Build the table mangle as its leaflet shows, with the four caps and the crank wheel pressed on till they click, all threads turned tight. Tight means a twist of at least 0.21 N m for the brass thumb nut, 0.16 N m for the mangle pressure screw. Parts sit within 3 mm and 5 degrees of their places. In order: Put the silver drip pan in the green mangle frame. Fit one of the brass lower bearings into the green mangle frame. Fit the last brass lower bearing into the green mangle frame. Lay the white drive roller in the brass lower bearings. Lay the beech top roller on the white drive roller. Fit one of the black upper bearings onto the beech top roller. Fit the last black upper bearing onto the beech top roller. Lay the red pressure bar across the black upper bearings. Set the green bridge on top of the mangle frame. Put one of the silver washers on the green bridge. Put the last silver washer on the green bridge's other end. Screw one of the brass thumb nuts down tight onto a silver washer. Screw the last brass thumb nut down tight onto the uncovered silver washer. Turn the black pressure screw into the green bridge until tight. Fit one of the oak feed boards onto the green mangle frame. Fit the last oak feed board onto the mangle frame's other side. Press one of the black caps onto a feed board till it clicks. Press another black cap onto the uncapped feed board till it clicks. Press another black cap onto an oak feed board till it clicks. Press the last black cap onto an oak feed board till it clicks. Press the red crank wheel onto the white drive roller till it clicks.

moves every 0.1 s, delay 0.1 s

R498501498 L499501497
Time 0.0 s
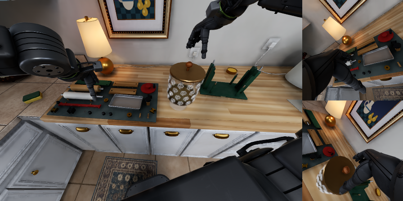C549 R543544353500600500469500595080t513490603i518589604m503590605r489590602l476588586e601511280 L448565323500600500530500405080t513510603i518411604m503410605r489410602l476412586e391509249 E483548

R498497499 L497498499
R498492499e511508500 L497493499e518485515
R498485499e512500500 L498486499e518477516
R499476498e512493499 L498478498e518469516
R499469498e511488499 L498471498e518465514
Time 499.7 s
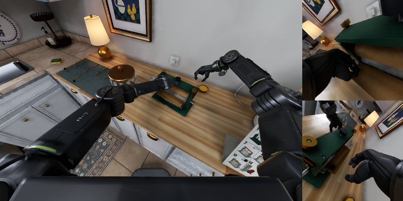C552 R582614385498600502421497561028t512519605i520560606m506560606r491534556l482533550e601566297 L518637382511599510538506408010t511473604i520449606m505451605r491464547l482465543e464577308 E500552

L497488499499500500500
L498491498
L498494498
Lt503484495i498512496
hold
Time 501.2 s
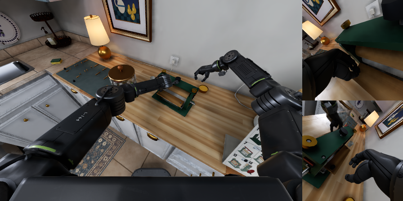C552 R582614385498600502421497561028t512519605i520560606m506560606r491534556l482533550e601566297 L517636382509599508538504408010t513473605i520449606m505451605r491464547l482465543e465576308 E500552

L499506498
L499507498t502484495i498513495m500504498
L499497499
hold
hold
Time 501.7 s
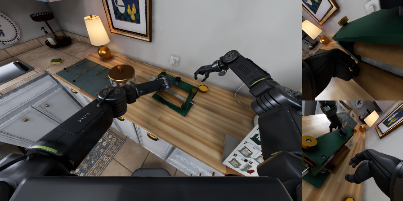C552 R582614385498600502421497561028t512519605i520560606m506560606r491534556l482533550e600566297 L517638382508599508538504408010t512473605i519449606m505452605r491464547l482465543e466577307 E500552

L498497498
hold
hold
L499495498
L498491498
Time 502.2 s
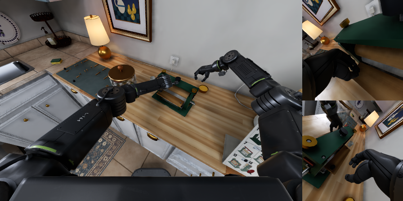C552 R582614385498600502421497561028t512519605i520560606m506560606r491534556l482533550e601566297 L517637382508599508538504408010t512473605i519449606m505451605r491464547l482465543e465577308 E500552

L498488498500500499500
L498488498
L498491498
hold
hold
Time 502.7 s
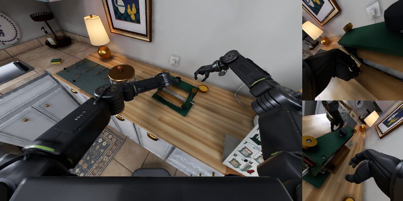C552 R582614385498600502421497561028t512519605i520560606m506560606r491534556l482533550e601566297 L517633382509599508538504408010t512473605i519449606m505451605r491464547l482465543e464575309 E500552

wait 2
L499501498
L499504498
L499506498500500501500
L499506499
L500506499
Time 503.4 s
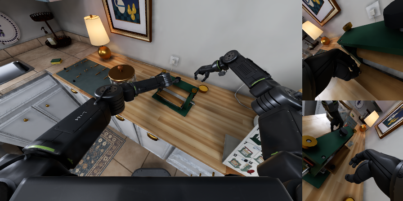C552 R582614385498600502421497561028t512519605i520560606m506560606r491534556l482533550e601566297 L517634382509599508538504408010t512473605i519449606m505451605r491464547l482465543e464575308 E500552

L500506498500500501500
L499506498
L499506498
L498506498
L498506498
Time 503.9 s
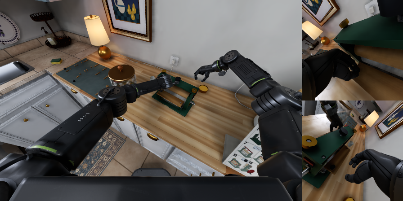C552 R582614385498600502421497561028t512519605i520560606m506560606r491534556l482533550e601566297 L518637382507599507538504408010t512473605i519449606m505452605r491464547l482465543e466577307 E500552

hold
hold
hold
hold
L499500498t504480493i498513495m499506498
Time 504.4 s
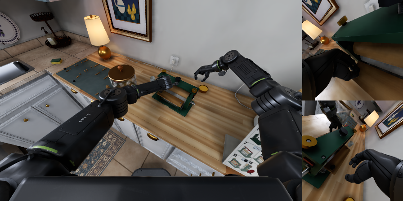C552 R582614385498600502421497561028t512519605i520560606m506560606r491534556l482533550e601566297 L518639382507599507538504408010t511473605i519449606m505451605r491464547l482465543e467578307 E500552

L499502498t505479492i498514494
L499504498
L499506499m500505497
L499507499
L499509499
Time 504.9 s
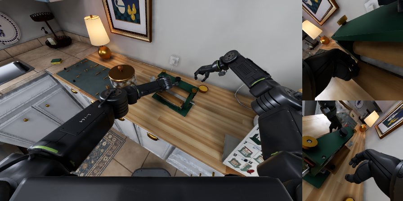C552 R582613385498600502421497561028t512519605i520560606m506560606r491534556l482533550e601566298 L518639382507599508538504408008t512472604i520449605m505453604r491464547l482465543e468578307 E500552

L499510499
hold
L499500500t503480492i498512496m500507497
L499500501
hold
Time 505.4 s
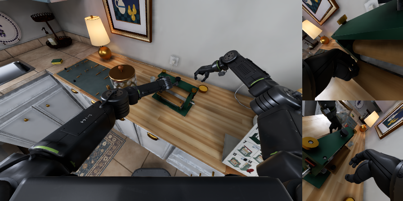C552 R582613386498600502421497561028t512519605i520560606m506560606r491534556l482533550e600566299 L518639383508599508538504408008t512471604i521448605m505452604r491464547l482465543e469578308 E500552

hold
hold
hold
L499499499
L499497499
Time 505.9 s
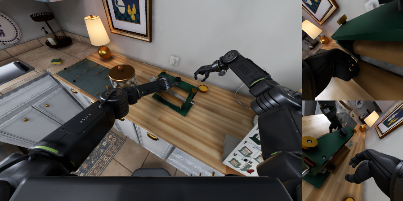C552 R582613385498600502421497561028t512519605i520560606m506560606r491534556l482533550e600566298 L518639382507599507538504408008t511472604i521449605m505453604r491464547l482465543e468578307 E500552

hold
hold
hold
L499499498
hold
Lt505479492
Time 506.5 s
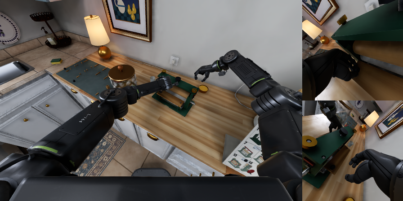C552 R582613385498600502421497561028t512519605i520560606m506560606r491534556l482533550e601566298 L518639381507599507538504408008t511471604i521449605m505453604r491464547l482465543e467578307 E500552

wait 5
Lt505480492m500506497
Lt502490497i499506498m500503498
Lt500501500i500499500m500499500
hold
Lt500501500i500498500m500498500
Lt500502500i500498500m500498500
Lt500503500i500497500m500496500
Lt501508500i499494500m500490501r500500501l500502502
Lt501509500m500489501r500502505l500502504
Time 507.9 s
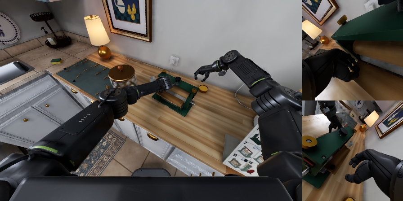C552 R582614385498600502421497561028t512519605i520560606m506560606r491534556l482533550e601566297 L518639381508599507538504408016t511475604i521445606m505449604r491464547l482465543e467578307 E500552

Lt501508500m500493500r500501504l500501503
L498499498t501506500i499499500m500498500r500501506l501500502
Ll501500501
Lt501502500r500501504l501500501
Lt501500500r500500502l500500501
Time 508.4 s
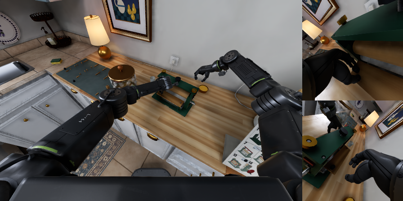C552 R582614385498600502421497561028t512519605i520560606m506560606r491534556l482533550e601566297 L517639381507599507538504408031t513484604i520440606m505440605r491466554l482467547e467578307 E500552

Ll500500501
Lt500498501i500501500l500500501
Ll500500501
Lt500497501l500500501
Ll501500501
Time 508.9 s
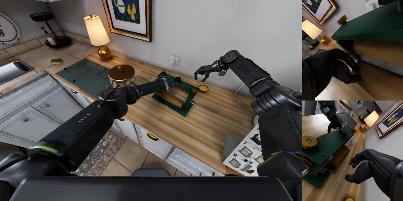C552 R582614385498600502421497561028t512519605i520560606m506560606r491534556l482533550e601566297 L518639381508599507538504408029t513483605i520441606m505440605r491466555l482467549e467578307 E500552

Lt500497500l501500501
Lt499497499
Lt499497499l500500501
L499498499
L499494499
L499489499
R491497494500501500500 L498482496
R478493487499503501500 L497474492t500501500
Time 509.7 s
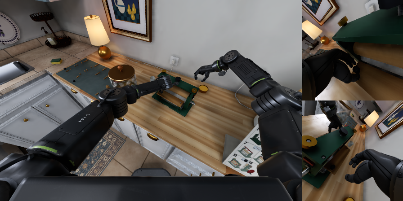C552 R582614385498600502421497561028t512519605i520560606m506560606r491534556l482533550e600566297 L518638382507599507538504408026t512480604i520441606m505440605r491466555l482467550e466577307 E500552

R463489479498504502500 L495468487
R450485472498506502500 L495464483e479482509
R443484467497507503500 L494463481e478480508
R439483465497508503500 L493462480e480476508
R438483465497508504500 L487467478499503500500e471474507
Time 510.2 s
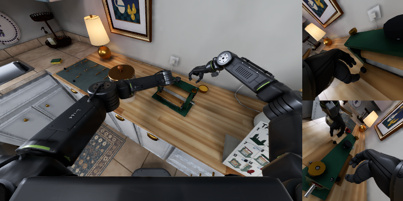C552 R567610377497600500425498566028t512519605i520560606m506560606r491534556l482533550e608565291 L516625377508599508538505408027t512481604i520441606m505440605r491466555l482467550e458572310 E500552

R438482466497507504500 L477475474499507501500e459477505
R438482466496507504500 L463488470498512501500e444484501
R437482466496507504500 L453501467498517502500e434491495
R437482466496507503500 L446511465498520502500e431497489
R438482466497507503500 L444516465498521502500
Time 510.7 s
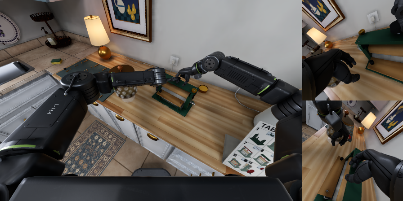C552 R542603363492600496433498574028t512519605i520560606m506560606r491534556l482533550e609562290 L506617367507599507527505404027t512481604i520441606m505440605r491466555l482467550e438564312 E500552

R439483466497508503500 L444517465498521502500
R439483466497508503500 L445518465498521503500
R439483466497508504500e473493523 L445518465498521503500e437499467
R439483466497507504500 L445518465499522502500e440497462
R440483467497507503500 L444518465499522502500e443494458
